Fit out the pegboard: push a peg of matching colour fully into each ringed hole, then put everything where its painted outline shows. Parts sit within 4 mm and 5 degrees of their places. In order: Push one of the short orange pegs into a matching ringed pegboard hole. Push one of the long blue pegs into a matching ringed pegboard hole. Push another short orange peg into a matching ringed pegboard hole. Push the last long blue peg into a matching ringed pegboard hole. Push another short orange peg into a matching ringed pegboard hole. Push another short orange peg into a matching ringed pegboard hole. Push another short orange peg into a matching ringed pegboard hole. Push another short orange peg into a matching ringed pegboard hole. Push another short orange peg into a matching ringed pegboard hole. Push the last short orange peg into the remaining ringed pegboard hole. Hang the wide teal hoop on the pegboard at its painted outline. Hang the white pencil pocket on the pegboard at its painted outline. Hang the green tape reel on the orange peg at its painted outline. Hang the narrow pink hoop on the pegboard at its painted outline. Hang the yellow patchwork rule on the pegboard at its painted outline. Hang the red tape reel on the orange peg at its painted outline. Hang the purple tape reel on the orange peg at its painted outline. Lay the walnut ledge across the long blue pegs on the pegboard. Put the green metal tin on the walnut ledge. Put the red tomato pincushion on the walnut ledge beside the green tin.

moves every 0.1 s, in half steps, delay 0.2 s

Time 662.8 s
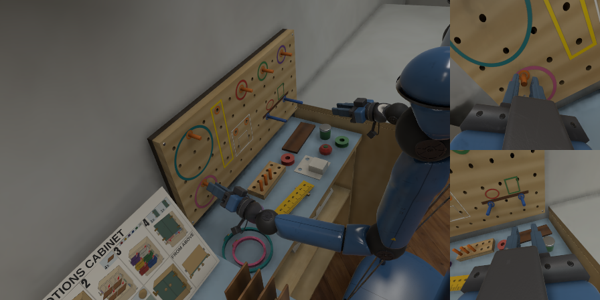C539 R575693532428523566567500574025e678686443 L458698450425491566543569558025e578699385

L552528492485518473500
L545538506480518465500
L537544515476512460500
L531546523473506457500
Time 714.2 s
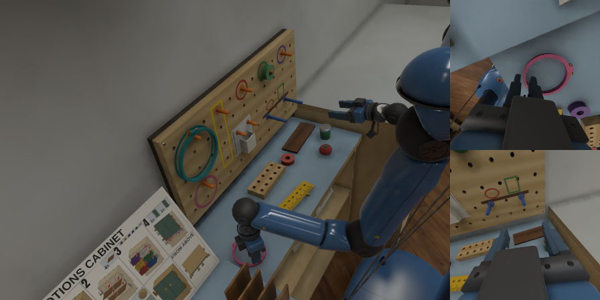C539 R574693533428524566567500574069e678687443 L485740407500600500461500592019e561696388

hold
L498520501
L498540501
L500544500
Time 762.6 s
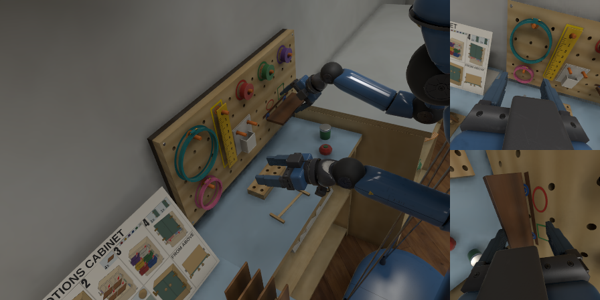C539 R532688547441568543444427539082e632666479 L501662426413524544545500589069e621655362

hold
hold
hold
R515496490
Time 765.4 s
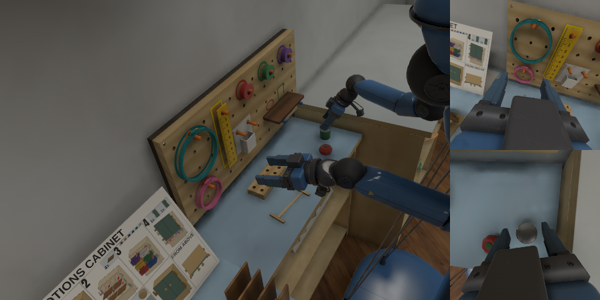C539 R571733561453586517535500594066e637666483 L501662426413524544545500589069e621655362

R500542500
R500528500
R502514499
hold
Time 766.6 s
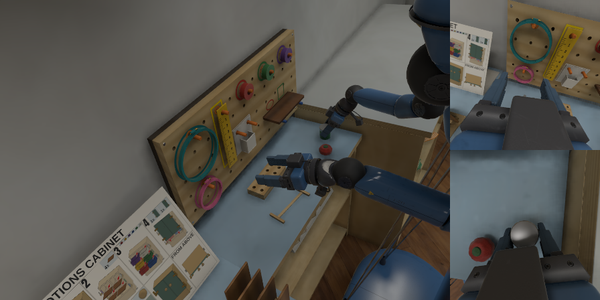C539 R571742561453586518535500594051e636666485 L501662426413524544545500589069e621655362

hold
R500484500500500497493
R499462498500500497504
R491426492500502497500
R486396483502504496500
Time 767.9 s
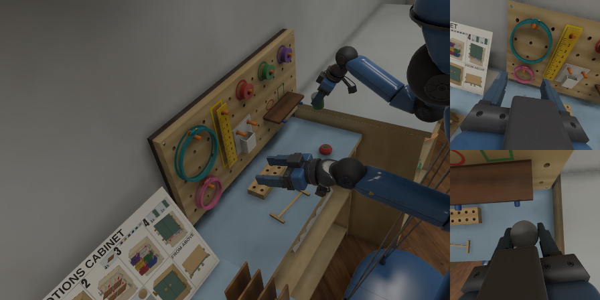C539 R559692553461588527550496587051e634666482 L501662426413524544545500589069e621655362

R423480521498506504500
R453500517498504504500
R479506510
hold
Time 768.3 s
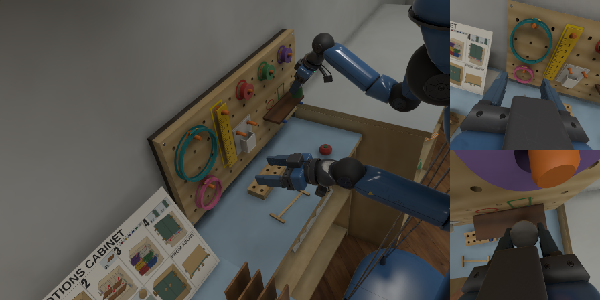C539 R539680557460587529558499582051e618661493 L500662426413524544545500589069e621655362

hold
hold
R494506502
R487514506
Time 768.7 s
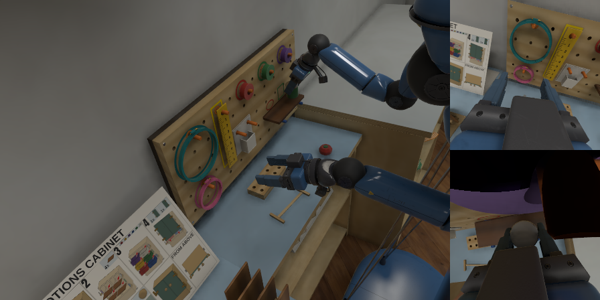C539 R536680558459586529558500581051e617661494 L501662426413524544545500589069e621655362

R485522507
R490524506500500503500
R495520504
R498514501500500500514
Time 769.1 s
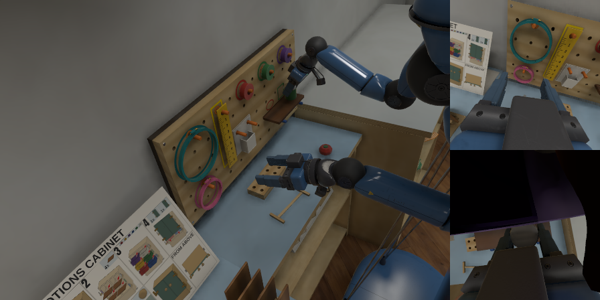C539 R534684559459587529558500581051e616660495 L500662426413524544545500589069e621655362

R500506500
hold
hold
hold
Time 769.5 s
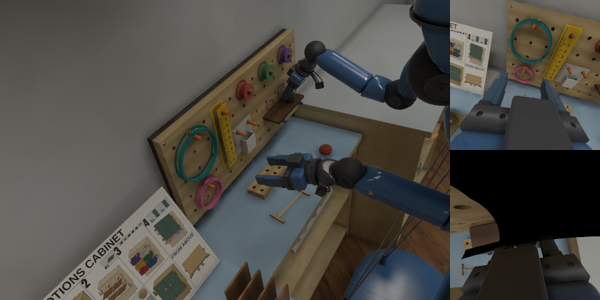C539 R533687560458586529558501581062e616660494 L501662426413524544545500589069e621655362

hold
R507482496
R512464492
R515452490500500500503
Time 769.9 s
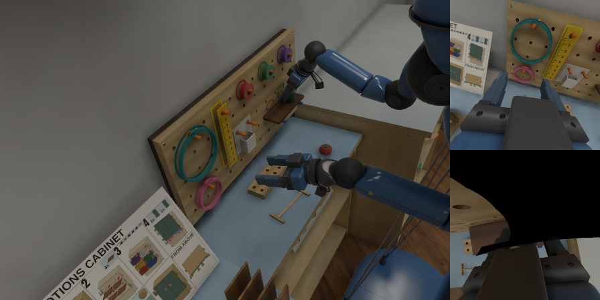C539 R533686560458586529558501581065e617660494 L501662426413524544545500589069e621655362

R518450487
R525478481
R535520473500500497500
R546562465499500496500
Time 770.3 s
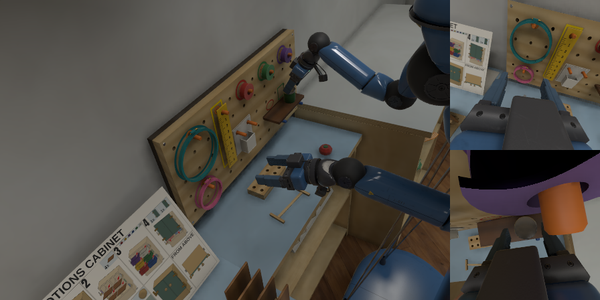C539 R537676557458586529558501581065e618661493 L501662426413524544545500589069e621655362

R556592457498496494500
R557610456498490494500
R556618457499484496500
R556618457500476500500
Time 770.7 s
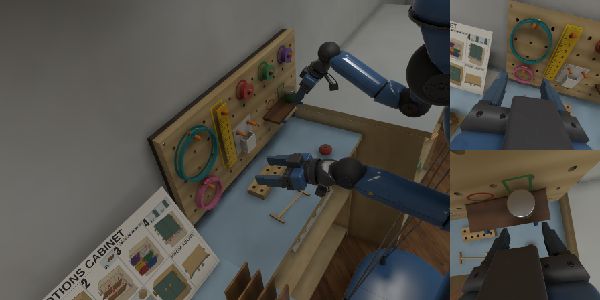C539 R546689550461588528557500582068e627665485 L500662426413524544545500589069e621655362

R556614454501474504500
R551608455501478504500
R544596459501484504500
R529572472501490504500
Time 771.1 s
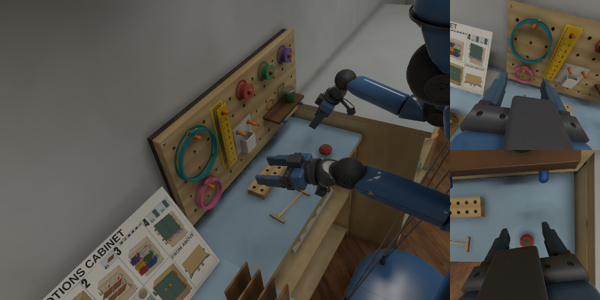C539 R560719539456588520541500591068e645667471 L501662426413524544545500589069e621655362

R515546487
R505522496
hold
hold
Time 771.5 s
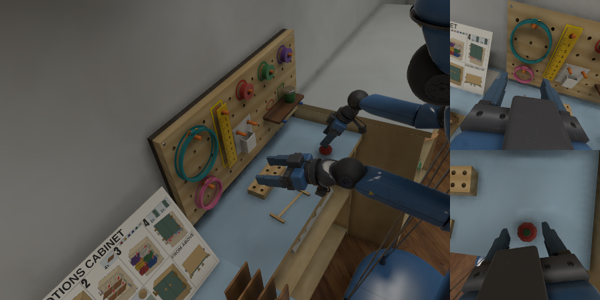C539 R566733534453586518535500594068e648667467 L501662426413524544545500589069e621655362

hold
R502514499
R502532499500498500500
R500546500
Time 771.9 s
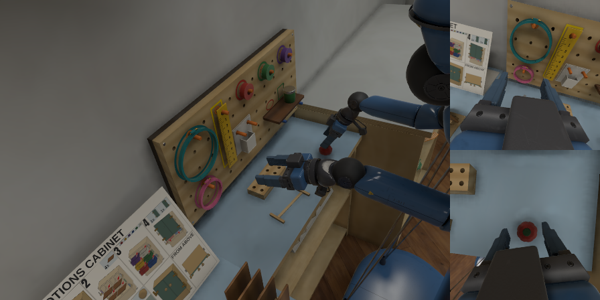C539 R566733534453587518535500594068e648667467 L501662426413524544545500589069e621655362

R500552503
R501544502
R502530499
R500516500
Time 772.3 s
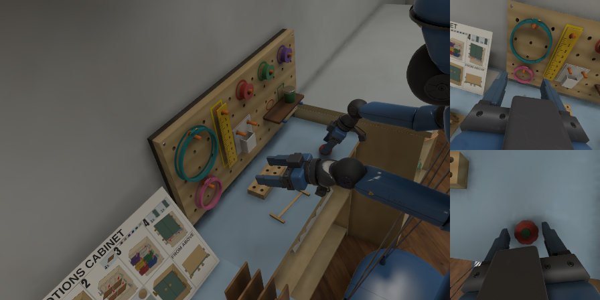C539 R566744534453587517534500594068e646667469 L501662426413524544545500589069e621655362

R500504500
hold
R500500500500500500483
R500500500
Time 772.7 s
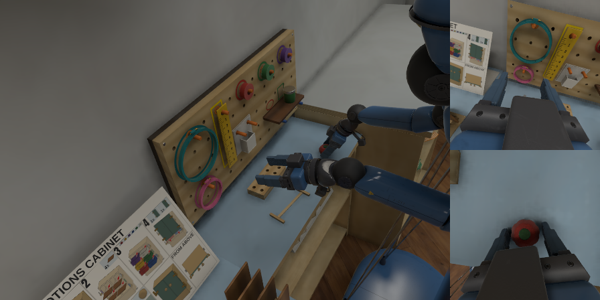C539 R566747534453587517535500594068e645667470 L501662426413524544545500589069e621655362

hold
hold
R500500500500500500495
hold
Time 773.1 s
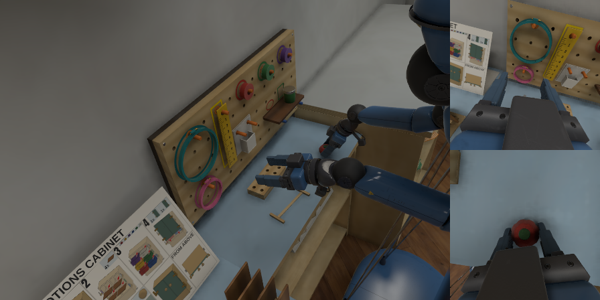C539 R566747534453586517535500594053e645667470 L501662426413524544545500589069e621655362

hold
R500482500
R494458500
R477428501499500496500
R460404500496498493500
R451386498495498491500
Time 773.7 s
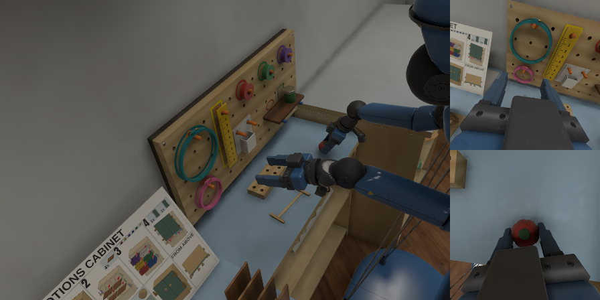C539 R564738534454587517535500594053e646667469 L501662426413524544545500589069e621655362

R446376496495498494500
R446370496496498495500
R446370496
R435378501500500503500
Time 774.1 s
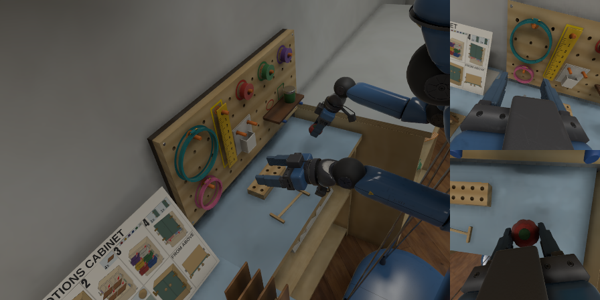C539 R553711533458590514533501594053e639667475 L501662426413524544545500589069e621655362

R420390508502502506500
R404416520504502507500
R398446525504502507500
R420478524502500506500
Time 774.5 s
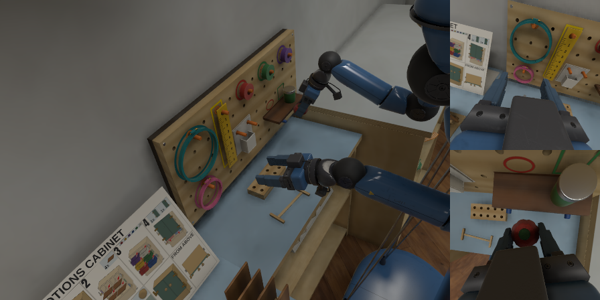C539 R535688535456588516534500594053e624664485 L501662426413524544545500589069e621655362

R453500519503500503500
R482504510
R498500501
hold
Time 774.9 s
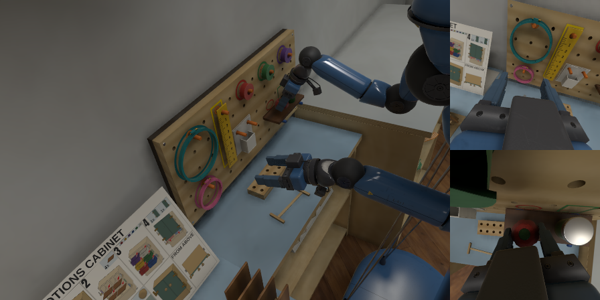C539 R523686539454587517535500594053e615661489 L500662426413524544545500589069e621655362

hold
R493506504
R487514509
R485522510
